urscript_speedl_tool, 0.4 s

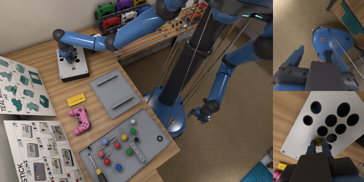R -398 884 705, 0 100 0, 40 0 92, 23. L 507 1001 336, 0 100 0, -89 0 45, 94. Base. Camera 1734, 7 88 47, 100 -8 0

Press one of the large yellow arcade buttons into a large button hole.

speedl(in_tool([0.000, 0.000, -0.011, -0.01, 0.00, 0.00]), a=5) # right
rq_move(214) # right
speedl(in_tool([0.000, 0.000, 0.000, 0.00, 0.00, 0.00]), a=5) # left
rq_move(0) # left
set_base([0.000, 0.000, 0.000])
